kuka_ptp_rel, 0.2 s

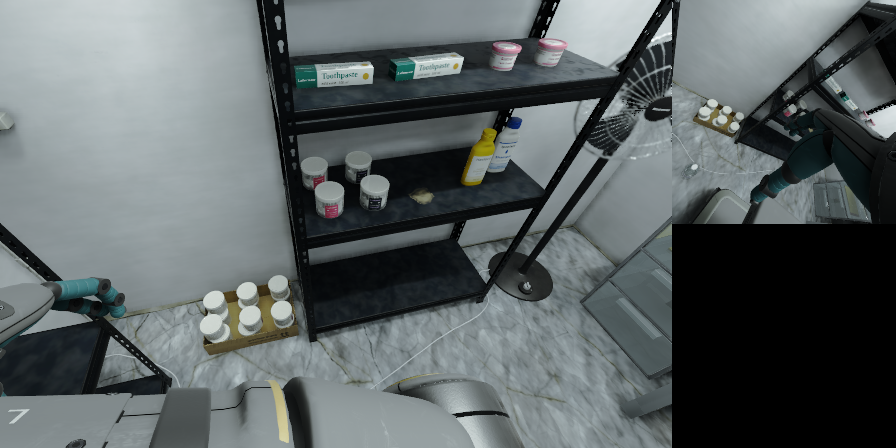R joints -94 18 12 51 -44 115 87, 89 395 1165, 0 0 -100, 100 0 0, 81, tips 13 -10 103, 18 89 104, 3 90 105. Torso joints 449. Base. Head 7 46. Camera 19 169 1422, 70 8 -71, 11 -99 0

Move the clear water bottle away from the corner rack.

PTP_REL {A1 0.12, A2 -0.36, A3 0.05, A4 0.77, A5 0.20, A6 -0.31, A7 0.30}
SET_torso({t1 -17.0})
